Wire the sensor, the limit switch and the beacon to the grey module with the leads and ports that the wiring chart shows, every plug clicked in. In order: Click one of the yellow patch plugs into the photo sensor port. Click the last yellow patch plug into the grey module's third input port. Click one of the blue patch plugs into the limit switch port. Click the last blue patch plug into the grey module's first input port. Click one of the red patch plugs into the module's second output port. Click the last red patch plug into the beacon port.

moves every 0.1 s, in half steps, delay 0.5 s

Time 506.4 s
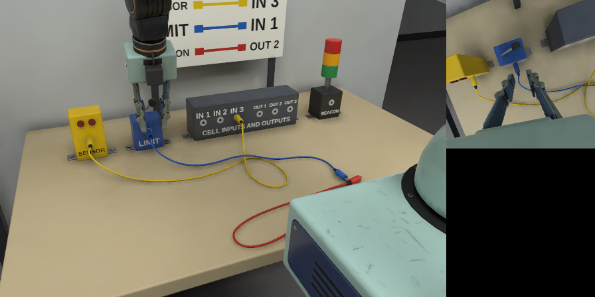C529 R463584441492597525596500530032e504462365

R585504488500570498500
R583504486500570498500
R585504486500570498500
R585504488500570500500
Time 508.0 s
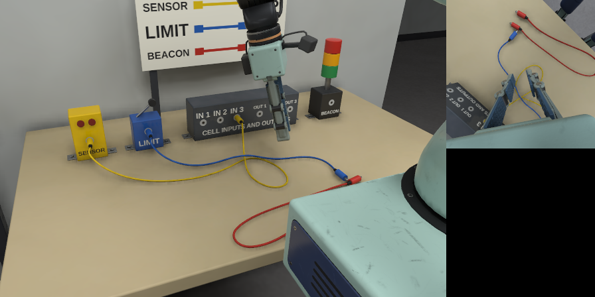C529 R535582427525597494475501403032e501462362

R553538491500550498500
R538536494500532498500
R520526497500516500500
hold
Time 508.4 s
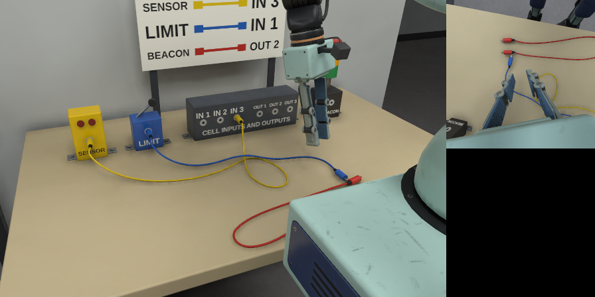C529 R553584424518597482429500430032e506467373

hold
hold
R500500500
R500504500
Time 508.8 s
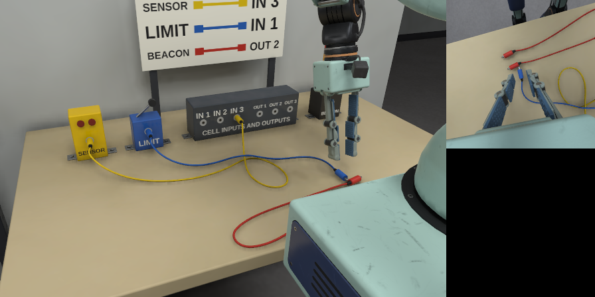C529 R565592422510596476408500462032e513474383

R498518500500498500500
R498532500
R498538500502498500500
R498536500502498500500
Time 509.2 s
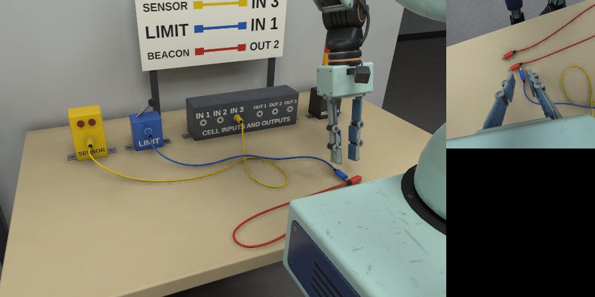C529 R566594421509597475407500464032e514475384

R500530500
R500522502
R500512500
hold
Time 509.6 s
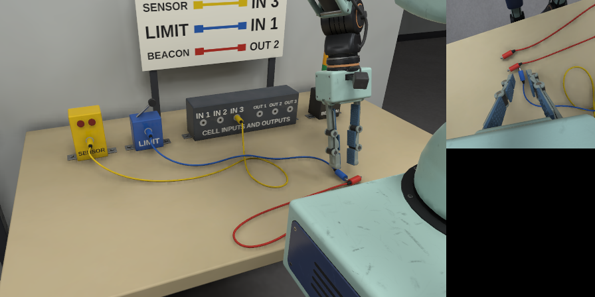C529 R565597421510596475407500463032e514477385

hold
R500506500500500500490
R500504500500500500490
R500504500500500498490
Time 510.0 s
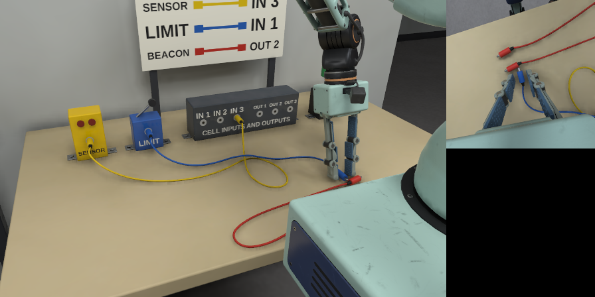C529 R565603422510597476407500462032e514481387

R498504498500500498476
R500502500500500500500
hold
R502502500
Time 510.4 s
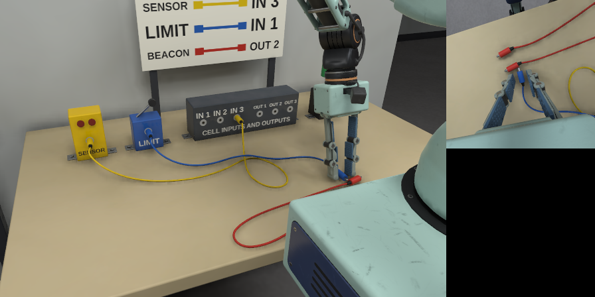C529 R565603422509597476407500462028e514481387

hold
hold
R500478500500496500500
R500454500500488500500e489474481
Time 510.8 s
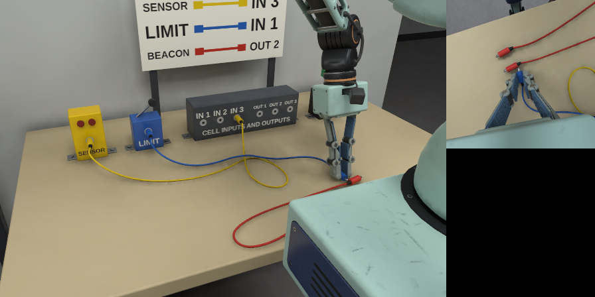C529 R565603422510597476407500462013e514481386

R494438502500464500500
R488438503498442498500
R474442507498432498500
R461450510500430500500
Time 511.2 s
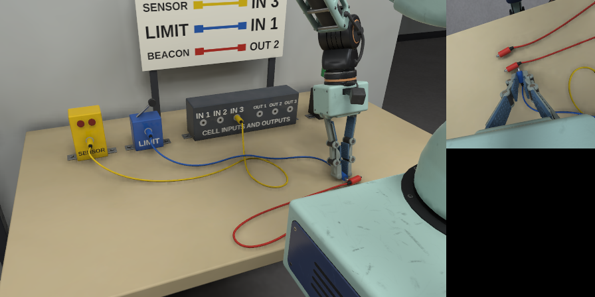C529 R565603422510597476407500462012e514481386

R449466512500430500500
R439480513498430498500
R435492515500430498500
R433498517500430500500
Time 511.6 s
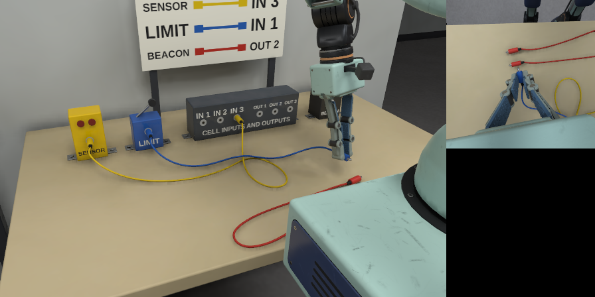C529 R563590422517597481424501435012e511472380

R435498517500430502500
R435500517500432502500
R435500515500432500500
R433500515500430500500
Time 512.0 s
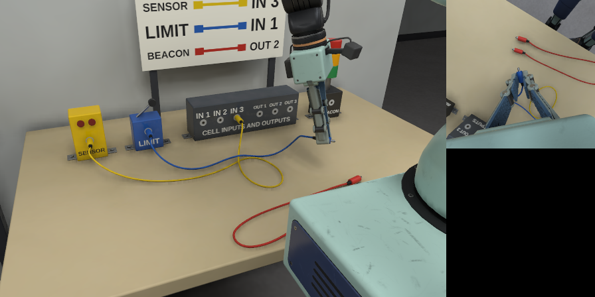C529 R551584425525596492468500405012e506463369

R433500515502432502500
R433500515502432502500
R433500515500430500500
R433498515500430500500
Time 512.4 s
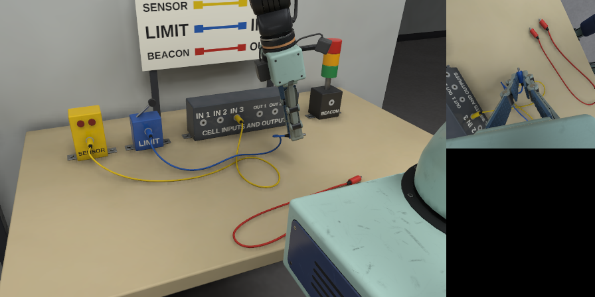C529 R537584429525597505521500402012e505458362

R435500517500432502500
R435500517500432502500
R435504521500430502500
R439510525502430502500
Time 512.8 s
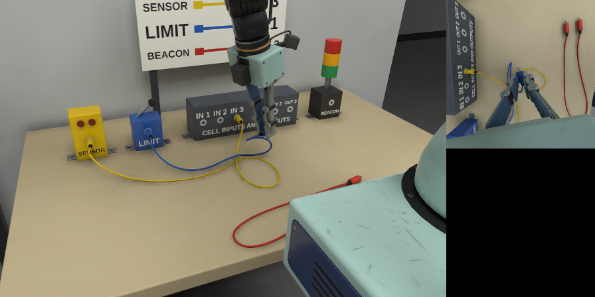C529 R523584432519597518568500427012e506453359

R444516533502430502500
R450520538500432500500
R458526544500442500500
R468530545500458502500
